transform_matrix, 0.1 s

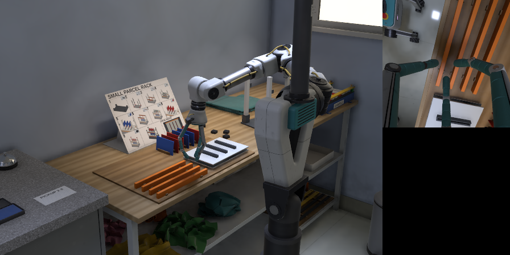R 516 -166 118, 3 11 -99, 96 -28 0, 34, tips 0 -24 200, 20 12 199, -20 12 199. Base. Camera -651 1255 945, 60 -72 -36, -77 -64 0
matrix: 0.280 0.960 0.031 0.516 0.953 -0.282 0.108 -0.166 0.113 -0.001 -0.994 0.118; gripper: 0.034; thumb: 0.000 -0.024 0.200; index: 0.020 0.012 0.199; middle: -0.020 0.012 0.199
base: 0.000 0.000 0.000

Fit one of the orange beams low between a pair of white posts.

matrix: 0.102 0.995 0.003 0.521 0.994 -0.102 0.033 -0.120 0.033 0.000 -0.999 0.078
